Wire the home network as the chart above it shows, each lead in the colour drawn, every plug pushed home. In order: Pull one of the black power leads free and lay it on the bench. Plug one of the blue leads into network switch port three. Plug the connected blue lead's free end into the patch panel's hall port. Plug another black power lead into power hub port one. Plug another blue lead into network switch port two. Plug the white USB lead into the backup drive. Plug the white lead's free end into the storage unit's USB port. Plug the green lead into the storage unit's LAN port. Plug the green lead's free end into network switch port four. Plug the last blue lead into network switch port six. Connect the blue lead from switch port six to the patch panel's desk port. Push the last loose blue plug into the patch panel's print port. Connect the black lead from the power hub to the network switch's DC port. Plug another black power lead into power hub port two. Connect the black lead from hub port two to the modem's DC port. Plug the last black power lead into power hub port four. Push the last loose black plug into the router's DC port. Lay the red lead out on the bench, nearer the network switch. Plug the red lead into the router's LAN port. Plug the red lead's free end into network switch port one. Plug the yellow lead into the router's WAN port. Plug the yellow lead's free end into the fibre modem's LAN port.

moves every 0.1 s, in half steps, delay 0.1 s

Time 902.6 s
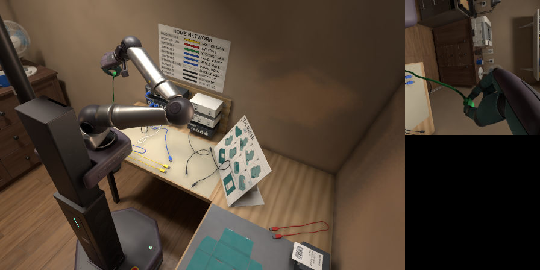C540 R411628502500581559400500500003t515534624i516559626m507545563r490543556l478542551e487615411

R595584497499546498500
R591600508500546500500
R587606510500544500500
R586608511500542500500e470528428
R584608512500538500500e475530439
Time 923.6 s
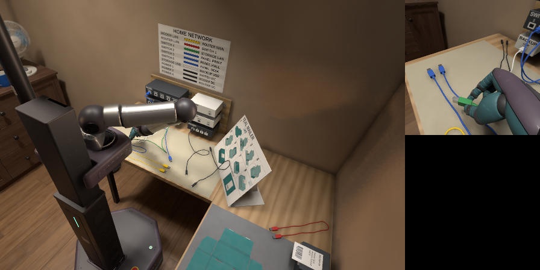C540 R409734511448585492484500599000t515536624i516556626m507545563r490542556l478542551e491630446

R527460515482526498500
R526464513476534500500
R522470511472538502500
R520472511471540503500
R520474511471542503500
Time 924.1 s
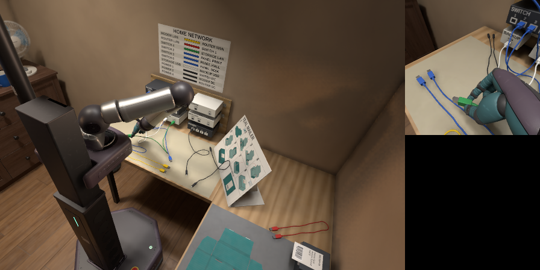C540 R414727513446583490504515599000t515536624i516556626m507545563r490542556l478542551e484612455

R520476511471542503500
R520478511472542505500
R522478511471540508500
R522478511474540511500
R524480513474540511500
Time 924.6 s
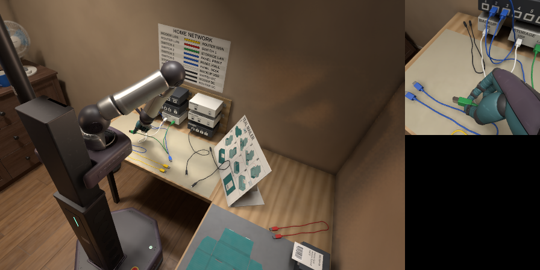C540 R418722516439579490531535589000t515536624i516556626m507545563r490542556l478542551e474597463

R522482514475542513500
R522482514474542515500
R522484514475540517500
R522484514475540517500
R523486516476540519500
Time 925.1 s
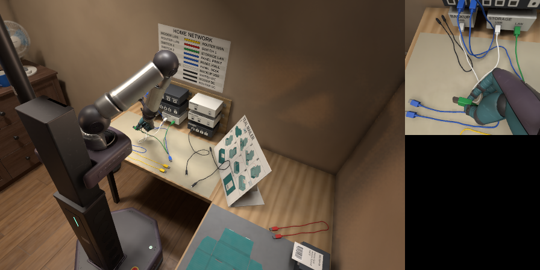C540 R422719519429571495549554569000t515536624i516556626m507545563r490542556l478542551e469591465

R523488516479540519500
R523490516480542521500
R523490516482542523500
R520490515483542524500
R521490517483540524500
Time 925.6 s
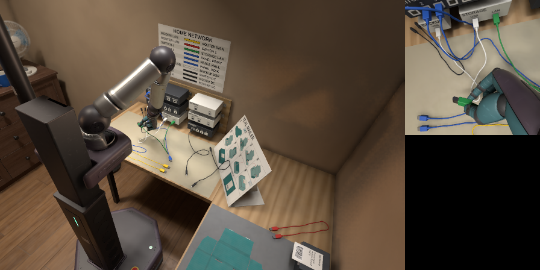C540 R426716523420560508557570544000t515536624i516556626m507545563r490542556l478542551e467589466

R522492514485540525500
R521494517487540526500
R520494515488542528500
R519494516491542528500
R519494516492540527500
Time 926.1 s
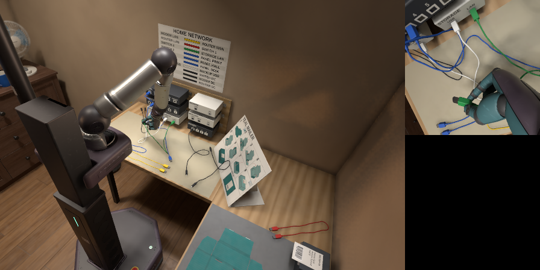C540 R430714527415546526551583520000t515536624i516556626m507545563r490542556l478542551e469591464

R517496517493540529500
R517498517494540531500
R515498519496542529500
R514498520499542530500
R514498520501542529500
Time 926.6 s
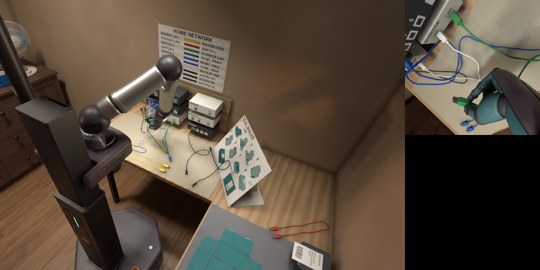C540 R434713532418530549536593503000t515536624i516556626m507545563r490542556l478542551e476597459

R512500521502540530500
R511500519503540529500
R510502522505540528500
R509502523505542528500
R508502529508542529500
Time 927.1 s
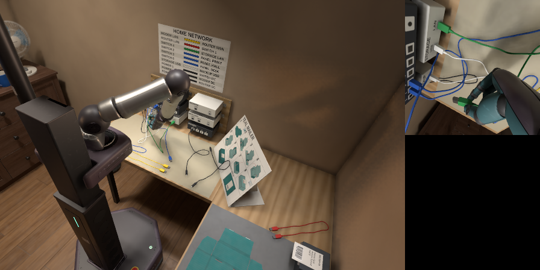C540 R437713538431514571516599497000t515536624i516556626m507545563r490542556l478542551e485609449

R510504539509540528500
R516508565508530521500
R524510591506518513500
R524512601502508506500
R519510591501504502500
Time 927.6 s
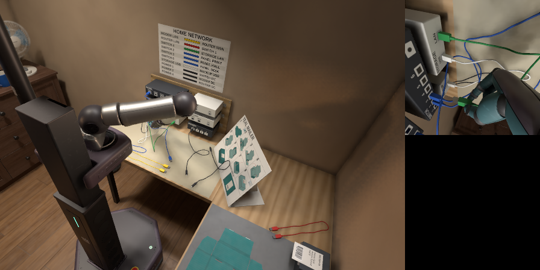C540 R441714550447500585500600500000t515536624i516556626m507545563r490542556l478542551e489624449

R511506558
hold
hold
hold
hold
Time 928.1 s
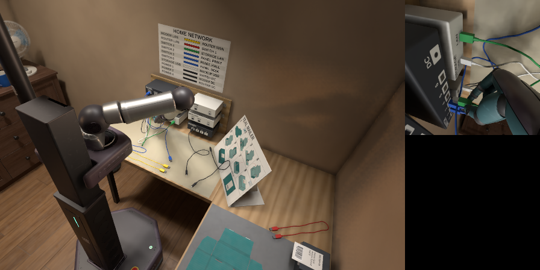C540 R443715560448500585500600500000t515536624i516556626m507545563r490542556l478542551e487624455

hold
R502500503496500501500
R505498507492500498500
R507498510487500499500
R505496511487500499500
R504496509
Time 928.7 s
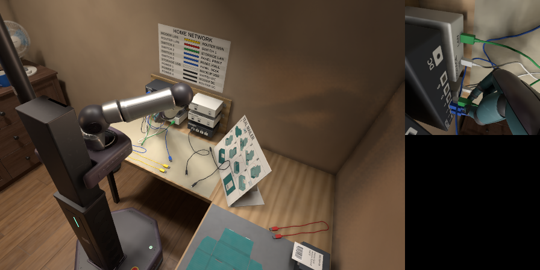C540 R444715561448504585500600495000t515536624i516556626m507545563r490542556l478542551e484618461

hold
hold
hold
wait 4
R499500498499498498500
R499500503
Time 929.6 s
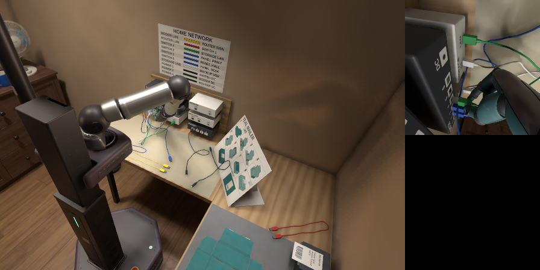C540 R445715562448506585500600493000t515536624i516556626m507545563r490542556l478542551e482616464

R502498506
R503498508500500500500
R503498505
R502498503
hold
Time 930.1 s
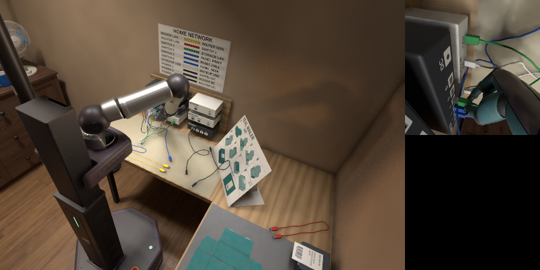C540 R445715564448507585501600492000t514536624i516556626m507545563r490542556l478542551e481615465

hold
hold
R502498503498500501500t505534484i507464480r500501500
R503498508t506535482i508463478
R505496511497500502500
R504494512495500503500t506535482i508462478
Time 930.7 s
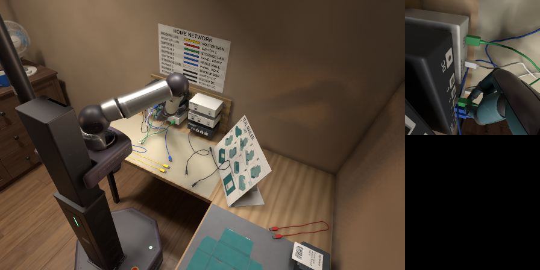C540 R445715564447508585500600491000t514536624i516556626m507545563r490543556l478542551e480614467

R506494513492500503500
R506494513492502503500
R506494515494502502500
R507494517
R508494519
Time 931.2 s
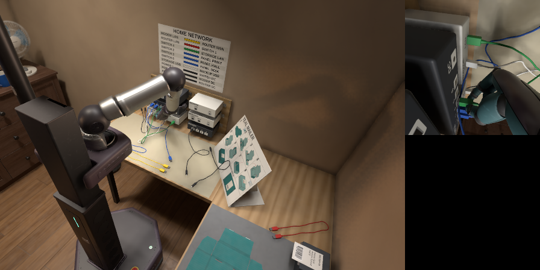C540 R446715566447511584497599486000t512538623i516557627m507545563r490543556l478542551e476611472

R509496520
Rt509533484
Rt508533483
hold
hold
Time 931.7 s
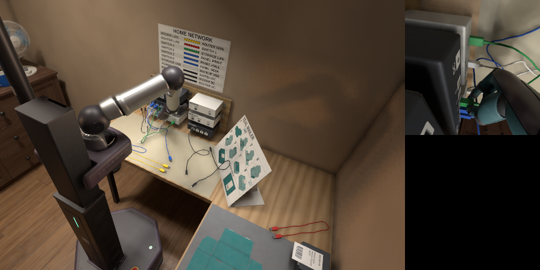C540 R447715567447511584497599486000t511538623i516557627m507545563r490543556l478542551e476611473

hold
R501498504t504518494i504479492
R499498498t501500500i500499500
Rt500498500i499502500
R498498497500500500500t500496500i496504499
Rt502490500i498510498m500499503r500499502l500499501
Rt504488501i498510498m500499505r500500504l501498505
